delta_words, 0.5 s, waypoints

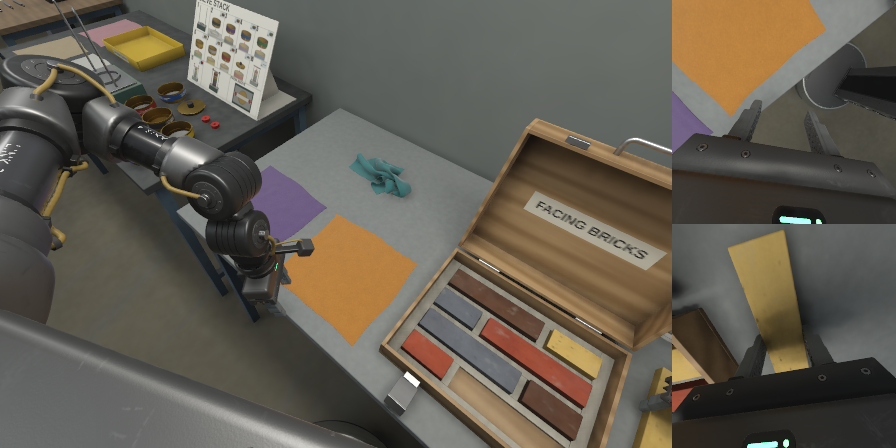R 617 690 82, 0 100 0, 72 0 -70, 50. L -108 589 284, 19 98 -2, -5 -1 -100, 60. Base. Head 17 52. Camera 708, 0 78 62, 100 0 0

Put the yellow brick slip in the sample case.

R left 1 up 16 close 10 L right 0 B500500500 E499500
